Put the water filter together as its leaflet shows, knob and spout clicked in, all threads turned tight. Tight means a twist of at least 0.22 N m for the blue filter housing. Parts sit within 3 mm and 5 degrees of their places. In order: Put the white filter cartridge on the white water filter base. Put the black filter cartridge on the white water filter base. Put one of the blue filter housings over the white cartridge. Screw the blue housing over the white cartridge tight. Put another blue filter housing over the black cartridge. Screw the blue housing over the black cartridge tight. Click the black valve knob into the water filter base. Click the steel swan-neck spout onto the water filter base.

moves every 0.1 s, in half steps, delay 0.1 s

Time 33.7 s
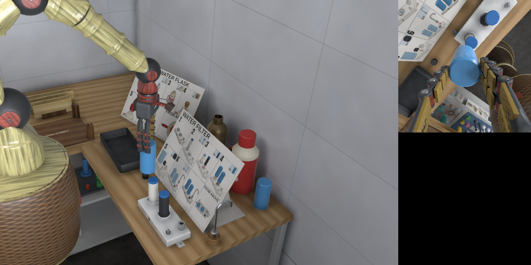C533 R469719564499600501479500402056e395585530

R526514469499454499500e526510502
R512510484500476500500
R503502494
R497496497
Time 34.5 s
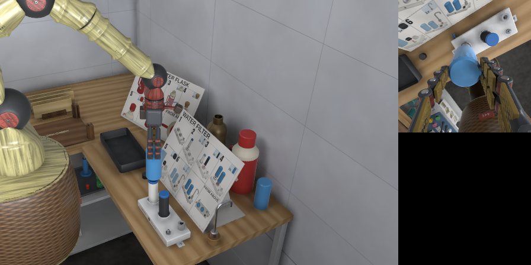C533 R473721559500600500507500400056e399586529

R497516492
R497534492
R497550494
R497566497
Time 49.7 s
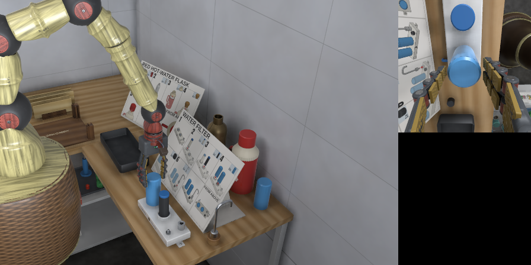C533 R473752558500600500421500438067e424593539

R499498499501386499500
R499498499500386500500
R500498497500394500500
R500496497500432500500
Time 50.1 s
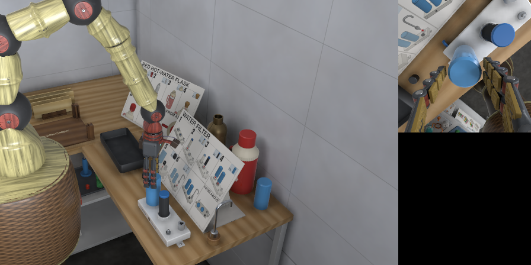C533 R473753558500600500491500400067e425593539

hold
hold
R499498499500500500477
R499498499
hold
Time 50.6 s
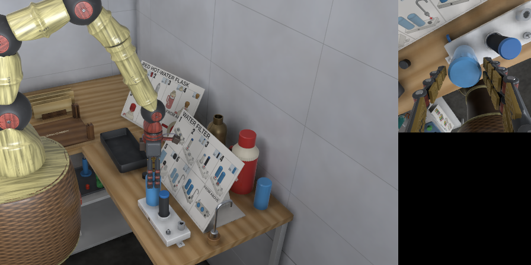C533 R473753558500600500512500401067e425593539

hold
hold
hold
hold
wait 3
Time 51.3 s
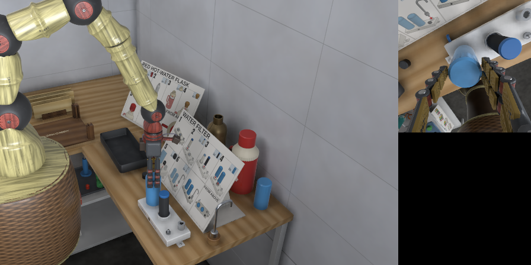C533 R473753558500600500512500401058e425593540

hold
hold
hold
hold
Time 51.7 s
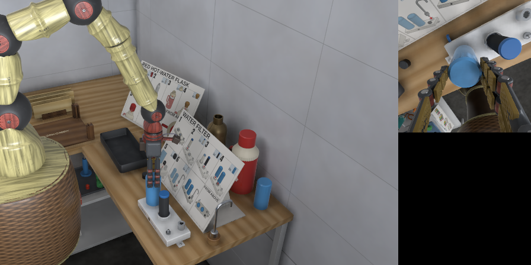C533 R473753558500600500512500401056e425593539

hold
hold
R499496499500546500500
R499498499500592500500
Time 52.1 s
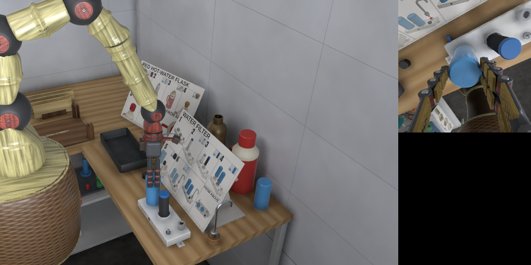C533 R473753558500600500509500400056e425593539

R499498499500614500500
R497498497500614500500
R497498497500614500500
R497498497500614500500
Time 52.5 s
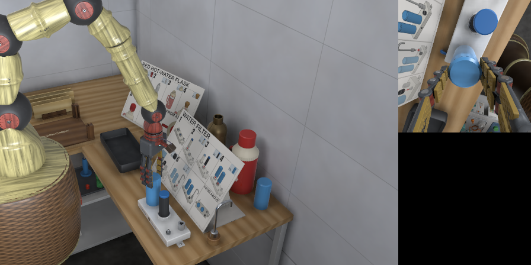C533 R473753558500600500435500424056e425593539

R497498497500614500500
R497498497500614500500
R497498497500614500500
R497498497499614499500
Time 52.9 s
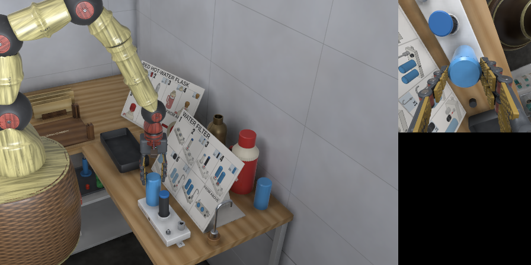C533 R473753558500600500400500496056e425593539

R497498497499614499500
R497498497500614500500
R497498497500614500500
R496498499497612500500
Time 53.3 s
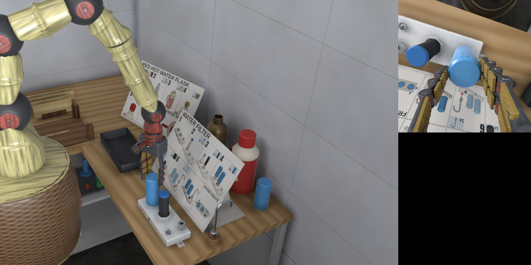C533 R473753558500600501430500571056e425592539

R496498499499614501500
R496498499499614501500
R496498499497614500500
R496498499497614500500
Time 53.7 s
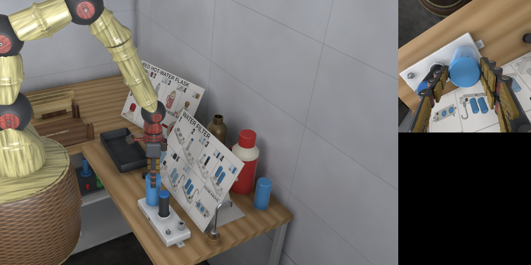C533 R473753558500600501504499600056e426592539

R497498500499614501500
R497498500499614501500
R497498500499614501500
R497498500499614501500
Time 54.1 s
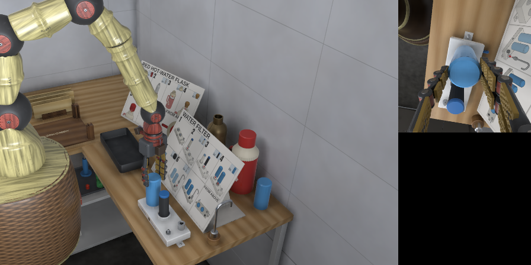C533 R473753558500600501576499565056e426592539

R497498500499614501500
R497498500499614501500
R499498499499614501500
R499498499499612501500
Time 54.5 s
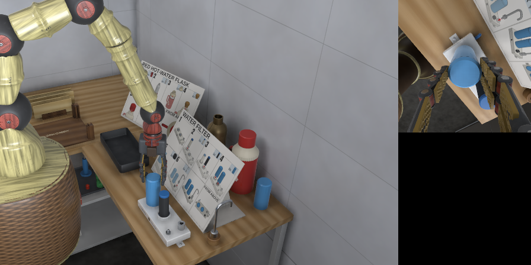C533 R473753558501600500599499489056e426592540

R499498499500614503500
R499498499500606503512
R499496499501568501500
R499496499501526501500
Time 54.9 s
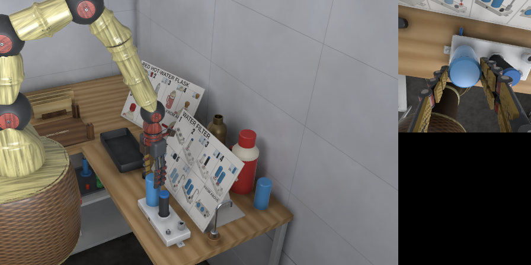C533 R473753558501600500564499423056e426592540

hold
hold
R499498499500500500500
R499498499500494500500
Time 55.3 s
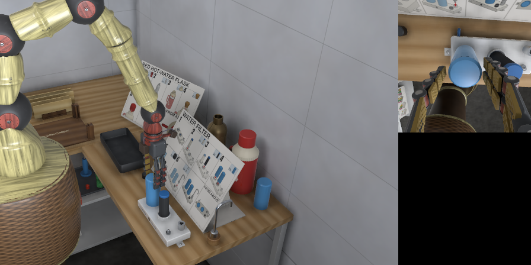C533 R473753558500600500560500420068e426592540

R499498499500456500500
R498496496500414500500
R498496496500392500500
R500498497501388501500
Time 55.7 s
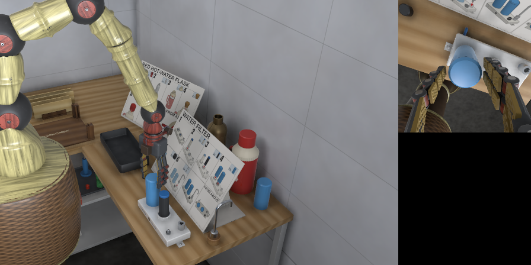C533 R473753558500600500587500450068e426592540

R499498499501386501500
R499498499500386500500
R497496497500388500500
R497496497500388500500
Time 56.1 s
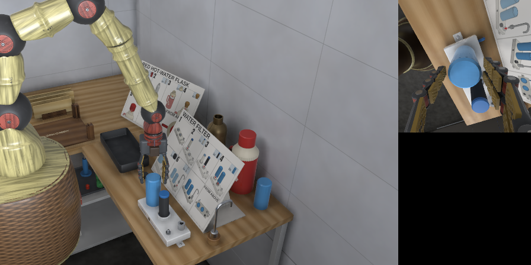C533 R473753559500600500596500529068e427592540

R500496497501388501500
R500498497501388501500
R500498497500388500500
R500498497500396500500
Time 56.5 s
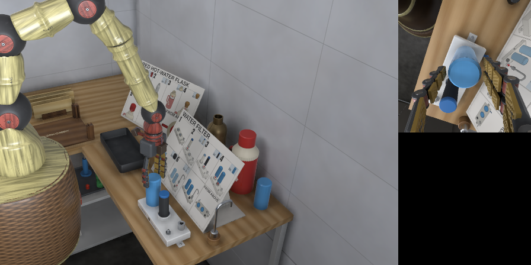C533 R473753558500600500545500589068e427592540

R499496499500434500500
R499496499500474500500
hold
R500496497501500499476
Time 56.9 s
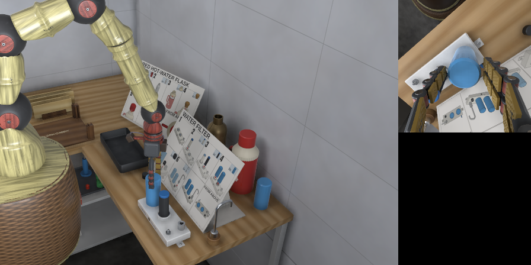C533 R473753558500600499506501600068e427592540

hold
hold
hold
R499498499
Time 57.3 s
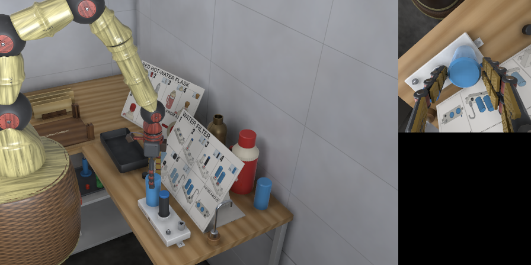C533 R473753558501600500506500600061e427592540

hold
hold
hold
hold
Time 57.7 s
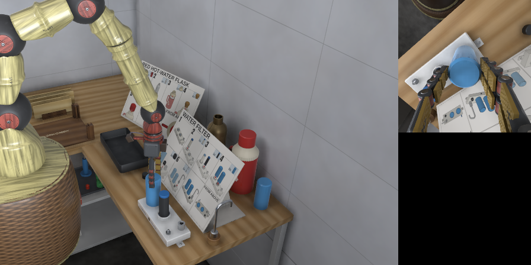C533 R473753558500600500506500600056e427592540

hold
hold
hold
R499498499500544500500
R499498499500586500500
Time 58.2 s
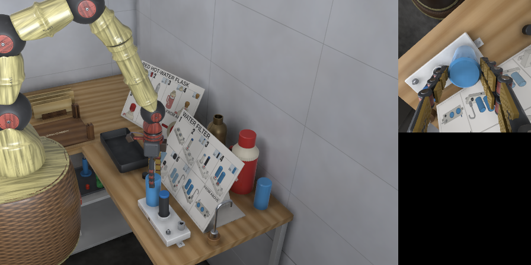C533 R473753558500600500506500600056e427592540

R499498499500606500500
R499498499500606500500
R499498499500606500500
R499498499500604500500
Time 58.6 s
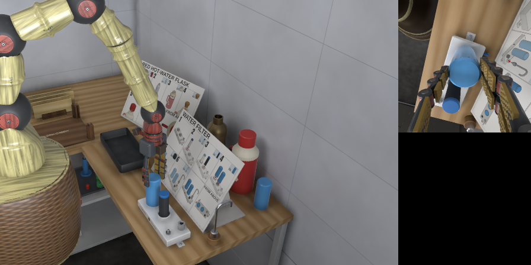C533 R473753558500600500568500574056e427592540

R499498499500592500500
R497498497500578500500
R497498497500562500500
R497498497500548500500
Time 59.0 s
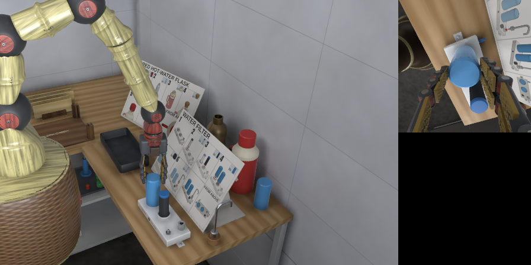C533 R473753558500600500599500516056e427592540

R497498497500534500500
R497498497500524500500
R497498497500514500500
R497498497500508500500
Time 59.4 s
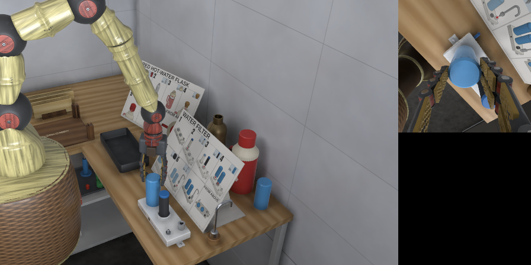C533 R473753558500600500600500490056e427592540

hold
hold
R497498497500502500512
hold
hold
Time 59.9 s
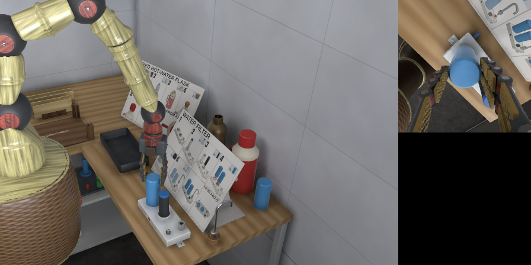C533 R473753558500600500599500488056e427592540

hold
hold
hold
hold
